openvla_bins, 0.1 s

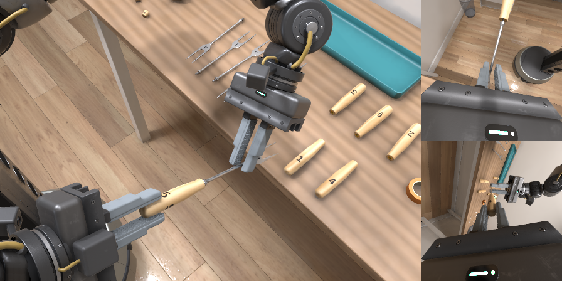R -73 81 475, 68 -26 69, -10 -96 -26, 19. L 49 30 595, -33 90 29, -73 -44 53, 14. Camera 664, -5 -54 -84

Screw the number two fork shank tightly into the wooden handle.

128 128 128 101 139 102 0 128 128 128 137 125 137 32
